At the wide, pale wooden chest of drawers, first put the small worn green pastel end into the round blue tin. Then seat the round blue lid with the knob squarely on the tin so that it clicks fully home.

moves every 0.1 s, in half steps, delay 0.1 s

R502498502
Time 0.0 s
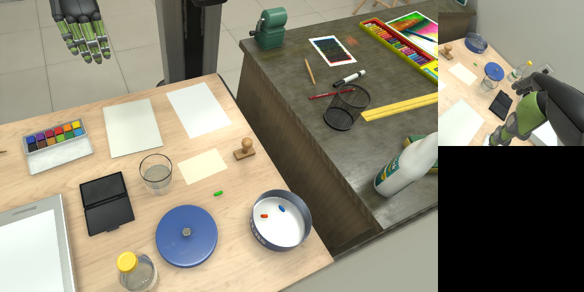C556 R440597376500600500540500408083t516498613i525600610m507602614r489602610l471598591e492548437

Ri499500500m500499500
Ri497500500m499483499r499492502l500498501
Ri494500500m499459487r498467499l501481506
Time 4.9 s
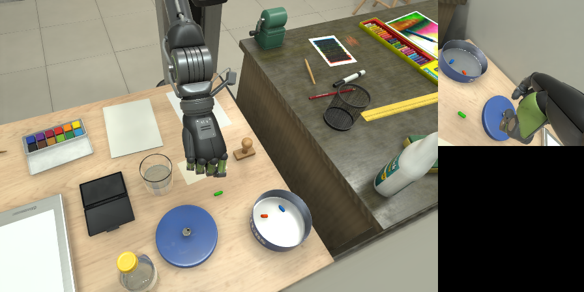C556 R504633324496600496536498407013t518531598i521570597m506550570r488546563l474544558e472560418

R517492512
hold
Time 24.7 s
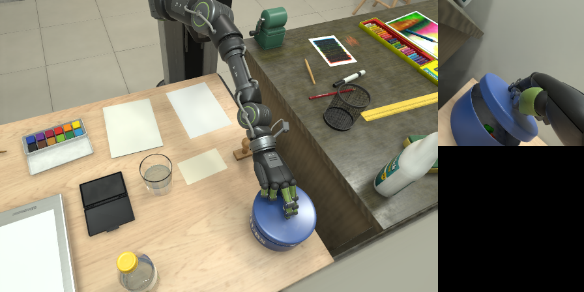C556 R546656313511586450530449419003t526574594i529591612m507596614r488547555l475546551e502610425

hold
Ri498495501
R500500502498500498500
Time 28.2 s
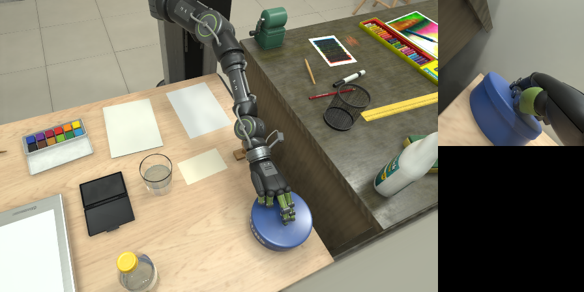C556 R547667313514583446528445422006t525577592i528597611m507601613r488547555l475546551e505620425

Ri500504499m500507498
Rt496482513m500502500
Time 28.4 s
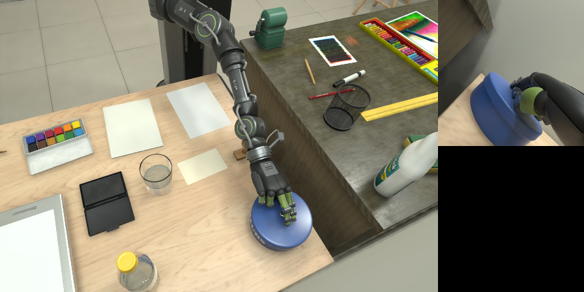C556 R547667313514584447529445421010t524576594i528599610m508606612r488547555l475546551e504620425

Rt497482513i501504498
Rt498482513i501504498m500499501
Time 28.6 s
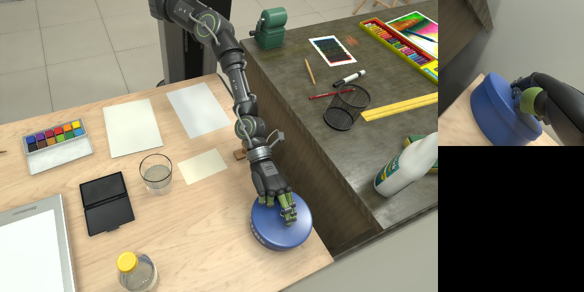C556 R547666313515584447529445421012t524576594i528600610m508608611r488547555l475546551e504620425

Rt499482513
hold
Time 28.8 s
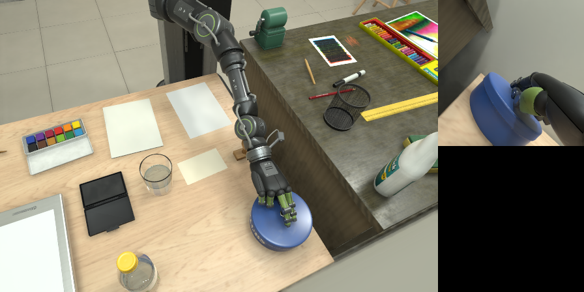C556 R547666313514584447529446421012t525576595i529601610m508607612r488547555l475546551e504619424

Rt498482513
Rt497482513
Rt496482513
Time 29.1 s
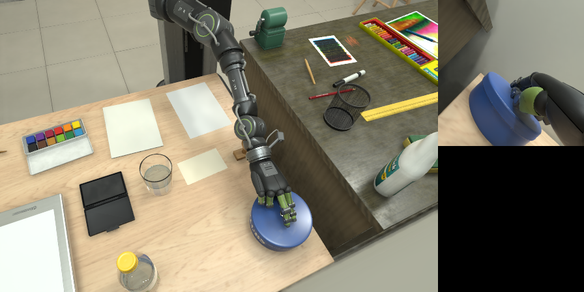C556 R547666313515584447528446421012t526575595i529601609m508607612r488547555l475546551e504619424

Rt494482513
Rt493483513
Rt492483513
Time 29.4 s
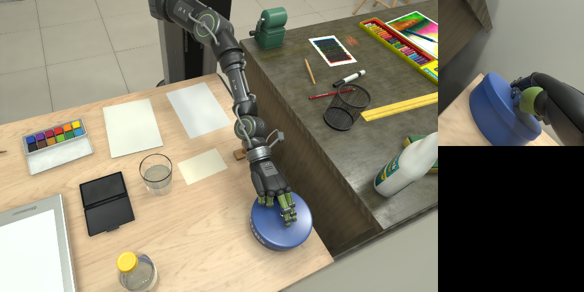C556 R547666313515584447529446421012t525576595i529601609m508607612r488547555l475546551e504619424

hold
Rt494483512
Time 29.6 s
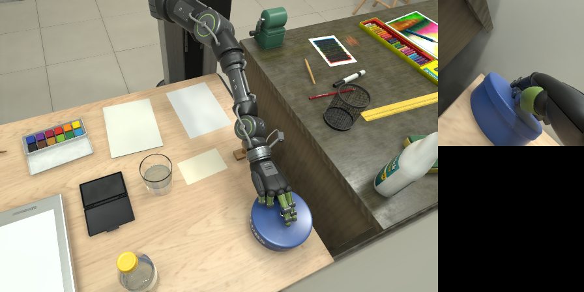C556 R547667313515584447529445421011t524577595i529601609m508607612r488547555l475546551e504619425

Rt497486510
R494528497t500489508e491506493
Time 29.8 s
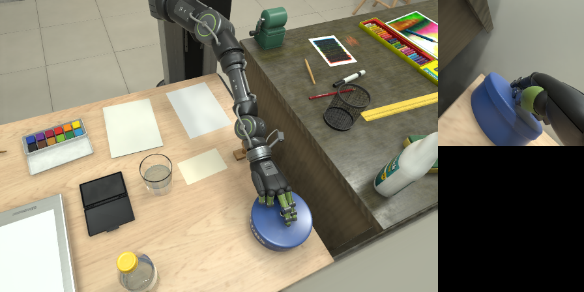C556 R547667313515584447529445421010t524578595i529601609m508607612r488547555l475546551e504620425

Rt502491507i500504499e489504491
Rt502491506
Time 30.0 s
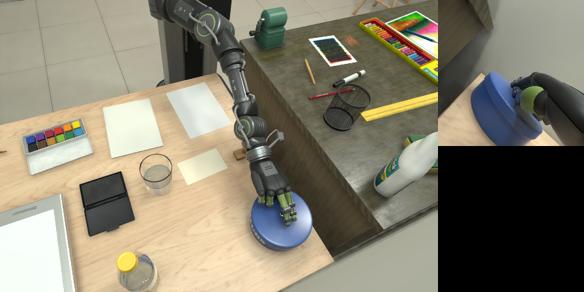C556 R547667313515584447528445421010t525578594i529601609m508607612r488547555l475546551e504619425

Rt502491507
Rt500491507
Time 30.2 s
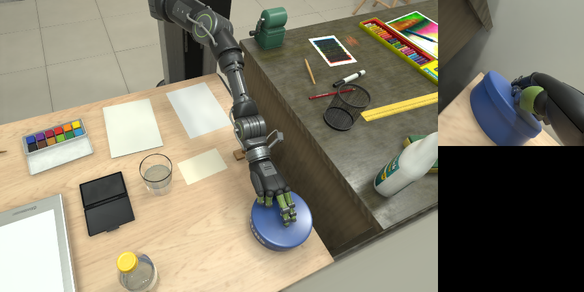C556 R546667313514584447528445421011t527578593i529604608m508607612r488547555l475546551e503619424

R500526498504500502500t497488509e491504495
Rt496486511e487502488
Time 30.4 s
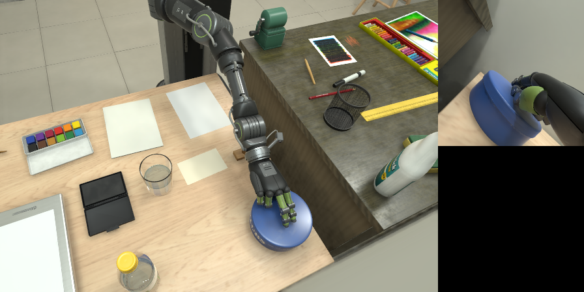C556 R546667313514584447528446421011t528578593i529605608m508607612r488547555l475546551e503619424

Rt496484513
Rt496482513
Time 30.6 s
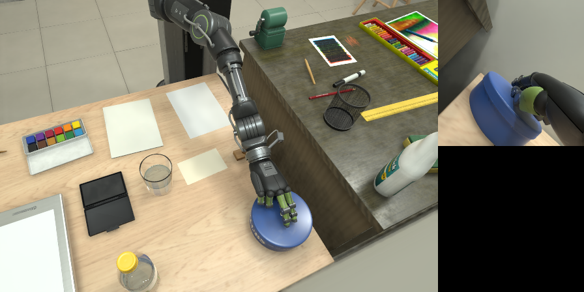C556 R547667313515584447528445421013t526577594i529605608m508607612r488547555l475546551e502618423

Rt496482513e485500490
Rt496482513e478498483
